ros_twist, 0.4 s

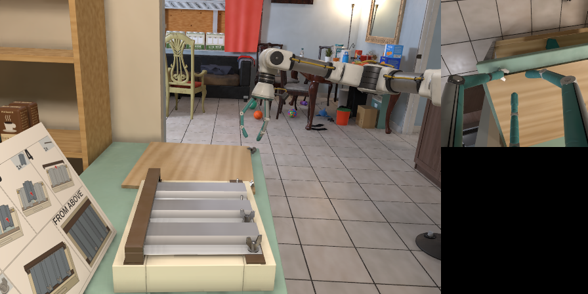R 653 -491 75, 12 18 -98, 46 86 21, 50, tips 0 -31 199, 27 15 199, -27 16 200. Base. Camera 517 855 483, 18 -93 -32, -98 -21 4

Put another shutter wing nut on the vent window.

twist: {linear: {x: 0.003, y: -0.016, z: -0.004}, angular: {x: 0.01, y: 0.01, z: -0.05}}
gripper: {position: 0.050}
thumb: {thumb_x: 0.000, thumb_y: 0.000, thumb_z: 0.000}
index: {index_x: 0.000, index_y: 0.000, index_z: 0.000}
middle: {middle_x: 0.000, middle_y: 0.000, middle_z: 0.000}
cmd_vel: {linear: {x: 0.000, y: 0.000}, angular: {z: 0.000}}
